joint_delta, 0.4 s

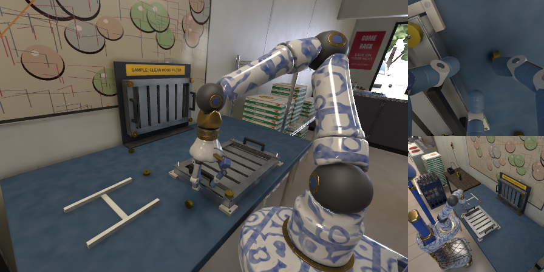R joints 59 36 96 129 -41 62 18, 359 100 958, 0 0 -100, 75 66 0, 38, tips 0 -27 147, 23 14 147, -23 13 146. Torso joints 502. Base. Camera 73 455 1301, 59 -70 -39, -74 -66 7

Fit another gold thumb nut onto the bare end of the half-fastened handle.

R344514328467451432597502t500499500i501501500m499500500 B500500500
